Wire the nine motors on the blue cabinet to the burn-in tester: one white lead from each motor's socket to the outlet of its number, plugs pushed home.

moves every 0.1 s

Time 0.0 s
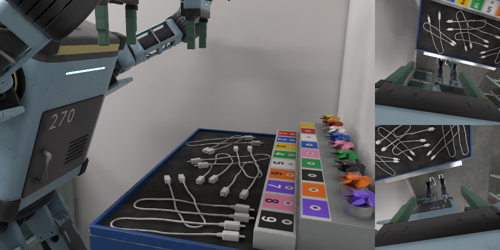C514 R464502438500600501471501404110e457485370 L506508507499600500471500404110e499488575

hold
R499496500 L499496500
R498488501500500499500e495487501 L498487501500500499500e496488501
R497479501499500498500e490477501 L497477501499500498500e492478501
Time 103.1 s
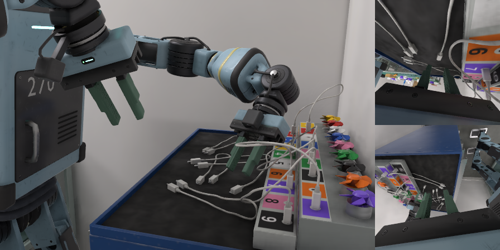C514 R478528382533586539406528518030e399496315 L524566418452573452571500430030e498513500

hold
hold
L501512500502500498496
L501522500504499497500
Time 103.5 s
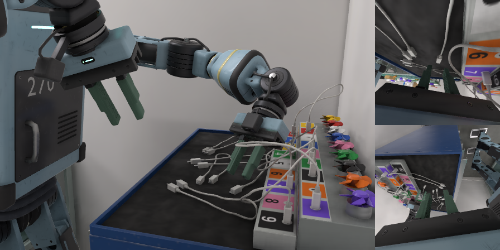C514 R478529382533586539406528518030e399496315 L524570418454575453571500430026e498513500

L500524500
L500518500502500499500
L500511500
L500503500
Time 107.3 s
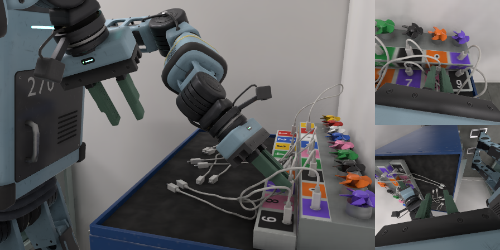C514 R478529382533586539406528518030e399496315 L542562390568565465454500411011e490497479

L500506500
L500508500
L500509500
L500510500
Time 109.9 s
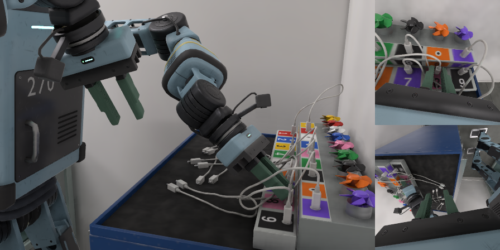C514 R478528382533586539406528518030e399496315 L542566390568565465454500411018e490499479

L480480509
L474468513
R500502502 L473461518498498503512
R504507510500495503500 L477467530492494509500
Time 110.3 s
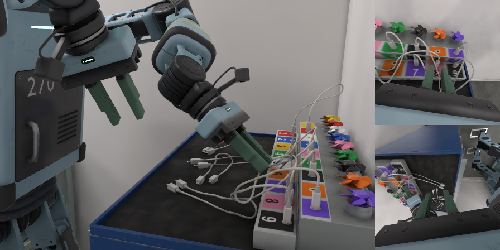C514 R478528382533586539406528518030e399496315 L534555395568565465454500411018e492486486

R509513520501489507500e530496506 L480478542487489515500
R514518529503484510500 L484487549485487519500
R516521536504481511500 L485489550484486521500
R516525539505480511500 L484492550484484521500
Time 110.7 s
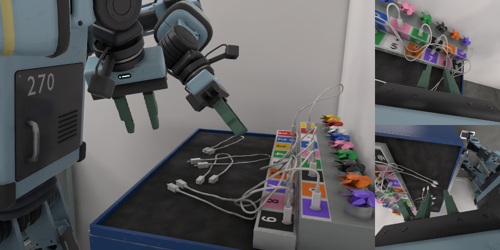C514 R483536394512587547401515497030e417495320 L525545416556573462476470408030e497480511

R517524540507479511500 L483490550485483521500e502500561
R517523540509478511500 L483490551486484522500e496499561
R517523540511479510500 L484491551486483522500
R518522540513480509500 L484490550487483522500
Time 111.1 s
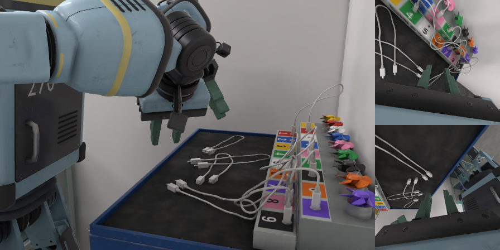C514 R491546411481580557406502466030e441503333 L518540438542580457512449415030e496480537

R517525538513481509500 L483490550489483523500
R514529531511485507500 L483489551490482523500
R509532522509491505500e520523530 L483489551491482523500
R504530511505496502500 L483489550491482523500
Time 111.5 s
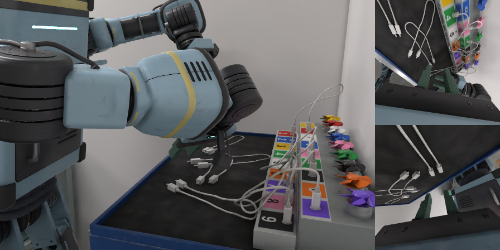C514 R497557424460567562416499446030e455515349 L511535457528584454546446429030e488484562

R501524502 L483489549492482523500
R500514499 L484490547494482523500e466507541
L486491543495484521500
L489492534496488517500
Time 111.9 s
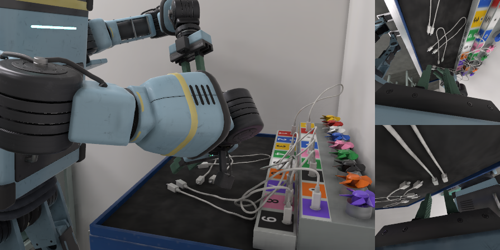C514 R498565425458565563417500445030e456518351 L504530478512586451578461451030e473488581

L492496524498491512500
L496498513499495507500
hold
hold
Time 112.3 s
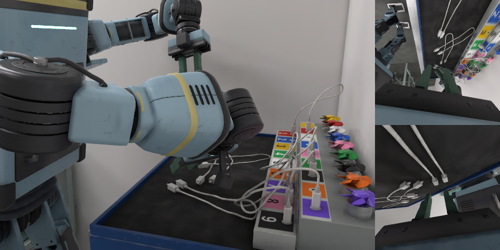C514 R498565425458565563417500445030e456519351 L502528487505586449588472462030e468490586

hold
R501510499500498500491
R502520498501497501500
R502522499
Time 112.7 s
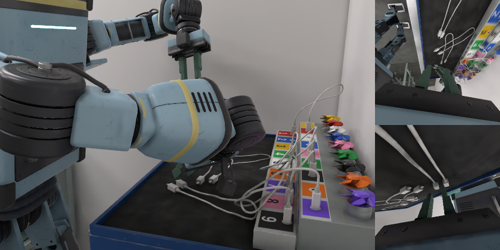C514 R498568425457565563418500443023e456521353 L502528487505586449588472462030e468490586

R501517500
R500510500
hold
hold
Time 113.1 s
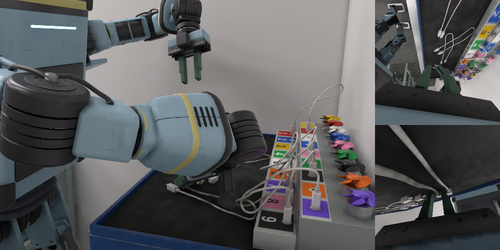C514 R499574425456564563418500443021e456523354 L502528487505586449588472462030e468490586

R500503500500500500479
hold
hold
hold
hold
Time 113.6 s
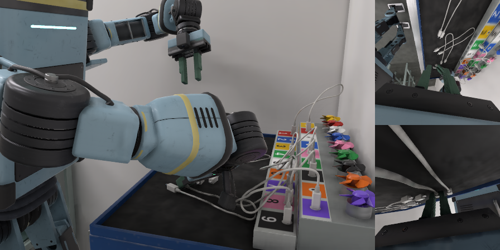C514 R499574425456564563418501443011e456523355 L502529487505586449588472462030e468490586

hold
R499487500
R500471499498500499500
R508457495497499493500
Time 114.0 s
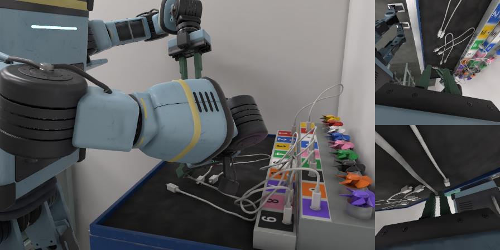C514 R499565424458566562418501443011e456520353 L502529487505586449588472462030e468490586

R516454489494497487500
R525458483490495480500
R532464478487494474500
R536467475485492471500e500460497
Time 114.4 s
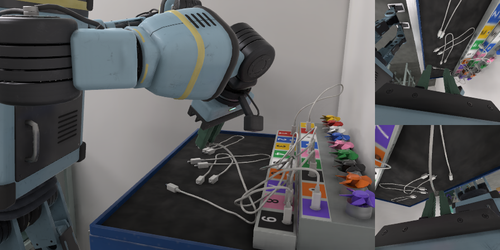C514 R511547416478586547426517435011e457505350 L502529487505586449588472462030e468490586

R538469474484491471500e499462499
R541473472481490470500
R542478471479490469500
R544484469477489469500
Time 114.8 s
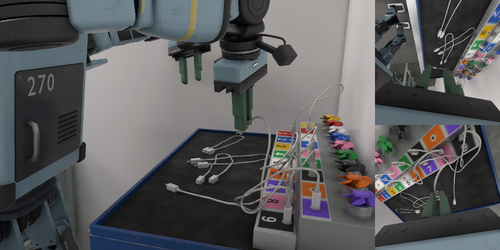C514 R528536403516597518447524419011e456491350 L502529487505586449588472462030e468490586

R545490468474489469500
R545497468472489470500
R543504470473489472500
R532521478479492480500
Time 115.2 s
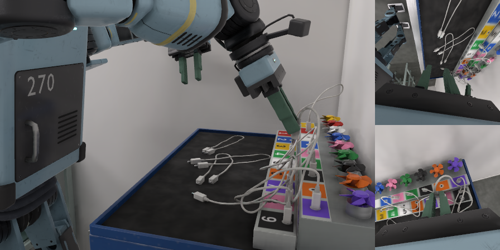C514 R547536389554583486468505405011e456487351 L502529487505586449588472462030e468490586

R518536488487496488500 L500500500
R508539495494498494500
R502531499e503512501
R499517500
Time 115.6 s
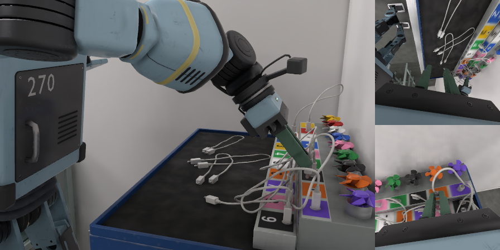C514 R550550387561577481470499404011e457493351 L502529487505586449588472462030e468490586

hold
hold
hold
hold
R500501500
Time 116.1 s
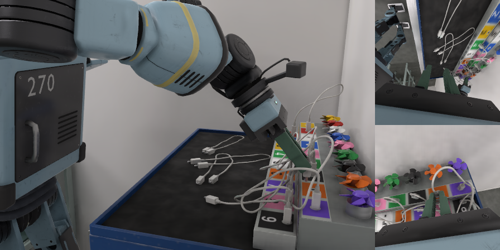C514 R550550387561577481470499404011e457493351 L502529487505586449588472462030e468490586

R502502499
R507504498500501500500
R508505498
R506505498
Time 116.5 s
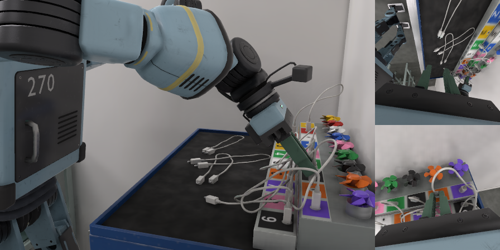C514 R553552386560577480470499405011e459494353 L502529487505586449588472462030e468490586

R504505498
R502506499
R500508500
R499509500
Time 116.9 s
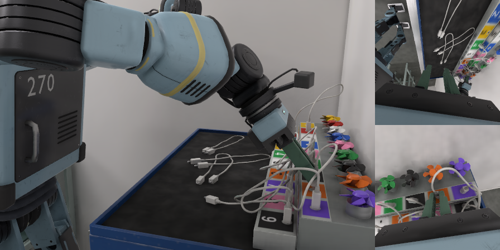C514 R553554386561577480469500405011e459496353 L502528487505586449588472462030e468490586

R500510500
R500511500
R500511500
hold
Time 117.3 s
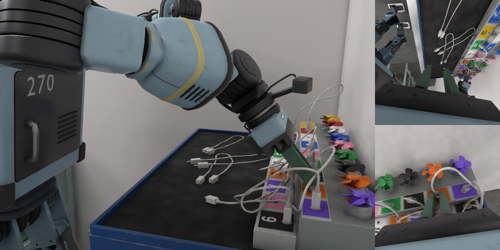C514 R553556386561576480469499405011e459497353 L501529487505586449588472462030e468490586

hold
R500503499
R500500499
R500499500
hold
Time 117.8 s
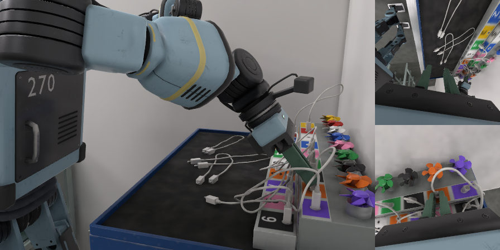C514 R553556386561577480470500405011e459497353 L502529487505586449588472462030e468490586

hold
hold
R500499500500500500514
R500499500500500500507
hold
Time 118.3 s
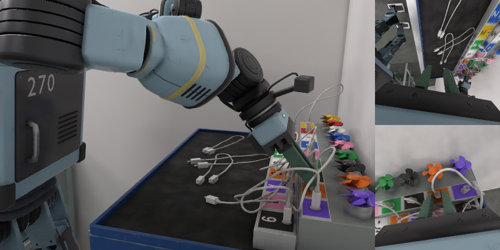C514 R553555386561577480470500405022e459497353 L502528487505586449588472462030e468490586

hold
R498500500
R492491502
R484479504
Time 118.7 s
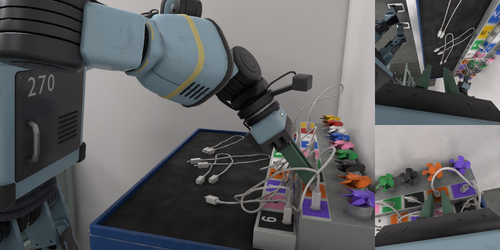C514 R552554387560577480470499405018e458496352 L502529487505586449588472462030e468490586

R478468507
R474464508502501502512
R472474510510505510500
R470488513518508519500
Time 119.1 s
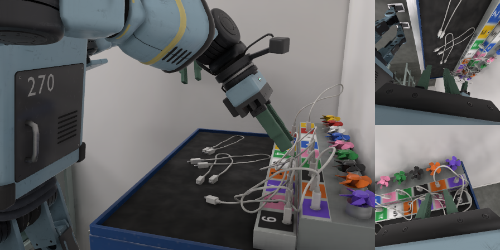C514 R541541390556582484467504406030e454488348 L501528487505586449588472462030e468490586

R470505515524511526500
R470517516526514530500
R469522517526516534500
R469520517524515535500
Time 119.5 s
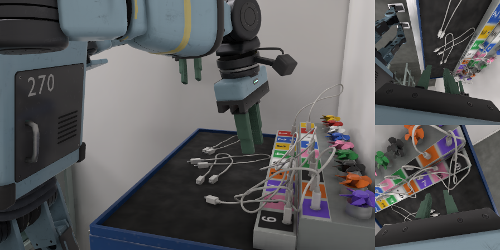C514 R528546397516598511444519419030e455493348 L502529487505586449588472462030e468490586

R468520517522515536500
R470521516519514536500
R476525514514511530500
R482529510510508523500
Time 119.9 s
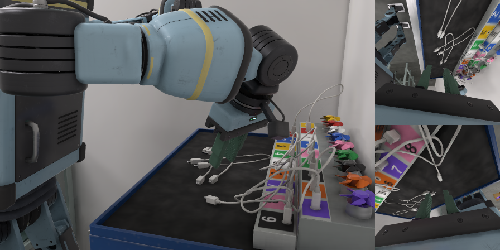C514 R515555404473587541423506437030e459505353 L502529487505586449588472462030e468490586

R490528505505504512500
R496523501502501504500
R499513500
hold
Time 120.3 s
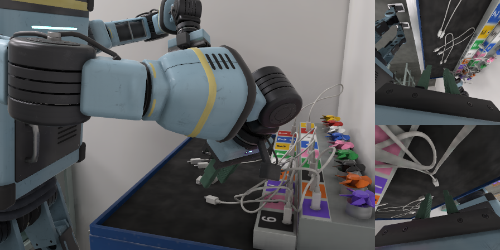C514 R513564406465581546420500440030e460512355 L502528487505586449588472462030e468490586

hold
hold
R500506499506498505496
R500512498511497510500
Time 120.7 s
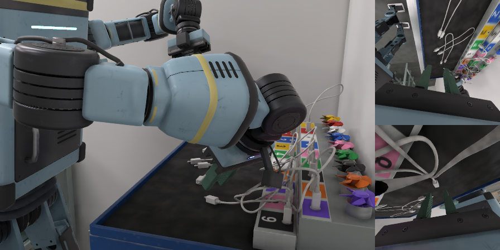C514 R513566405460577550421500438026e460513356 L501528487505586449588472462030e468490586

R500517498509498508500
R501517499504499503500
R500512500501499501500
R499506501500499500474
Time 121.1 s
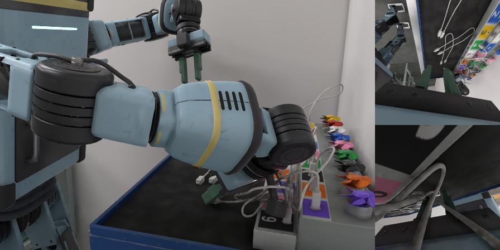C514 R513572405455571554423500437020e463519363 L502528487505586449588472462030e468490586

R500502500500500500500
hold
R500501500
hold
hold
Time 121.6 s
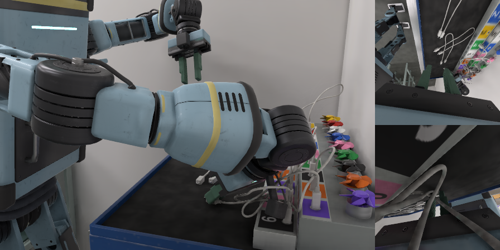C514 R513572405455571555422500437011e463519363 L502529487505586449588472462030e468490586

R498487503
R499474506499499497500e497482488
R509469512495497486500
R520473517490494475500
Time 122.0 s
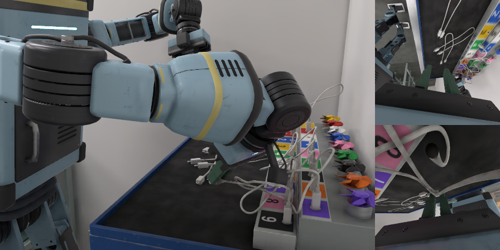C514 R515562409464580549425507434011e462513359 L502528487505586449588472462030e468490586

R529477520486491469500
R535481520483489466500
R539485518480488464500
R541487515478488464500
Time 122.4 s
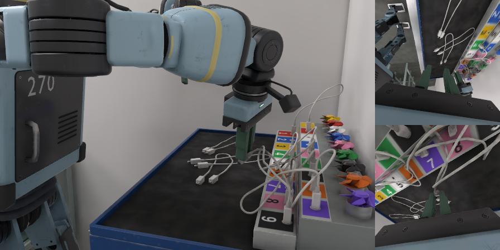C514 R531555417505598520445519419011e464499362 L502529487505586449588472462030e468490586

R544489514476487465500
R545493512475487467500
R542500510476489471500
R537506507478491476500
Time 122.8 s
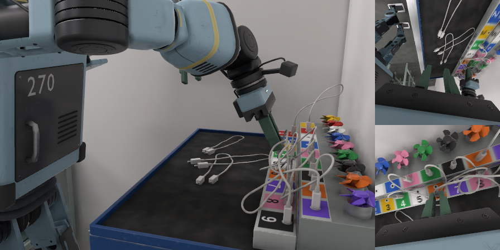C514 R549553422547587489467506406011e468492373 L502529487505586449588472462030e468490586

R523514503486495486500
R510519500
R503515499499500499500
hold
